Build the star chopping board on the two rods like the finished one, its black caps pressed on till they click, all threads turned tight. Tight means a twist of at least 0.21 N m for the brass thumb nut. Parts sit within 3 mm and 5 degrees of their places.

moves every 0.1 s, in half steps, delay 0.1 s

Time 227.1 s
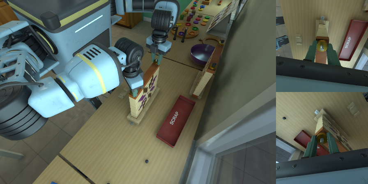C554 R496613334501600499475501597027e437554282 L526613383500600500562500421027e543570457

R499498503502612504500 L501500502500612500500
R499498503503610501500 L501500502500610500500
R501498502503612501500e499486503 L501500502500612500500
R501498502503612501500 L501500502500612500500e501498502
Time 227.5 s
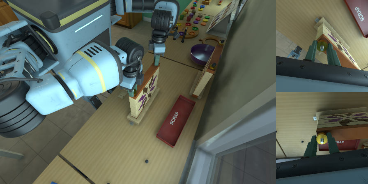C554 R496613334500600499556501583027e437551283 L526613383501600500482500402027e543571457

R501498502503612501500 L501500502500612500500
R501498502503612501500 L502500499500612500500
R501498502503612501500e498484505 L502500499500612500500
R501498502501612502500 L500500500500612500500
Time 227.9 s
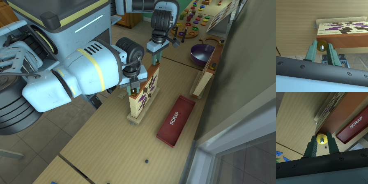C554 R496613334500600499599500513027e437548284 L526613383500600500414500448027e543571457

R501498502503604501500 L500500500500604500500
R501498502503564501500 L500500500500566500500e502496499
R501498502501524502500
Re501494502
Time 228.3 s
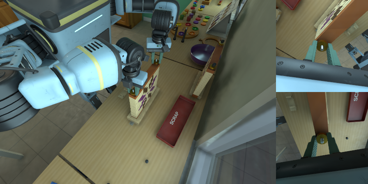C554 R496613334500600499589500454027e437547284 L526613383501600500400501506027e543571458

hold
L500500500
R501498502503500501510 L500500500500500500510
R501498502503500501509 L500500500500500500509
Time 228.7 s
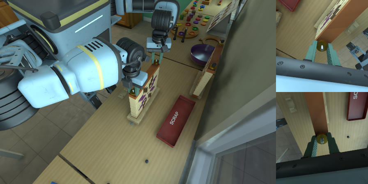C554 R496613334500600500588500453027e437546284 L526613383500600500400500506027e543571458

hold
hold
R500502500498490501500 L500500500500492500500
R498500501499452498500 L500500500500454500500
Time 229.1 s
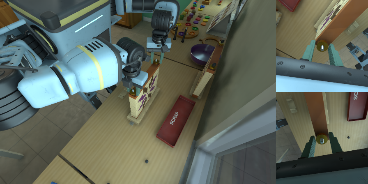C554 R496613334500600500589500454036e437547284 L526613383500600500400500506036e543571457

R498500501499412498500 L500500500500412500500
R499500498499392498500e501512497 L500500500500392500500
R499500498499388498500 L500500500500388500500
R499500498500388500500 L500500500501388502500
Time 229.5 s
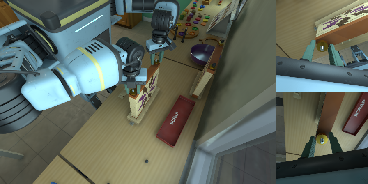C554 R496613334500600500598500518036e437549283 L526613383500600500417500444036e543571458

R497502499500388500500e501512497 L498500501501388502500e500494500
R500500500499388498500 L500500500502388499500
R500498500499388498500 L500500500502388499500
R499500498499390498500e501512497 L499500498500390500500
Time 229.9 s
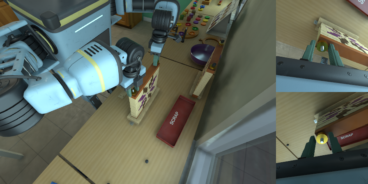C554 R496613334500600500552500586036e437553283 L526613383500600500487500401036e543570457

R499500498501388497500 L499500498500388500500
R499502498500388500500e499510498 L500500500500388500500
R499500498499390498500 L500500500502388499500
R502498499499388498500 L502498499502388499500
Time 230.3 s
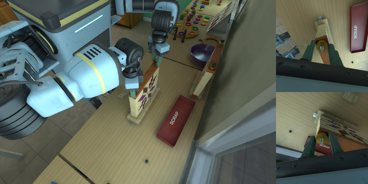C554 R496613334500600500471500596036e437555282 L526613383500600500565500424036e543570458

R499502498500388500500e504510498 L500502500500388500500e502494499
R502500499499388498500 L500500500500388500500
R502500499499386498500 L500498500500388500500
R502500499499388498500e500506500 L500498500500388500500
